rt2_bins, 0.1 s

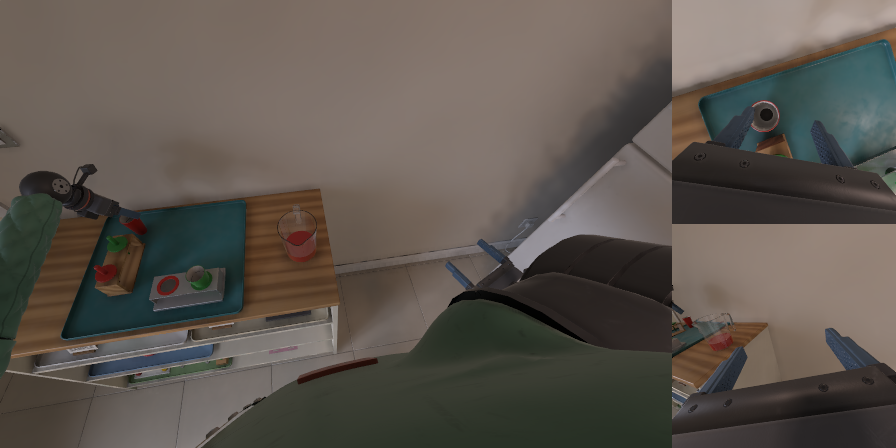R 308 -495 175, 99 15 -7, 16 -99 6, 110. L 882 362 141, 29 -31 -90, -72 -69 0, 79. Base. Camera 123 -27 824, 53 -24 -81, -41 -91 0

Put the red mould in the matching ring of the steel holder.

0 128 128 128 128 128 128 0 134 131 126 128 128 128 71 128 128 128
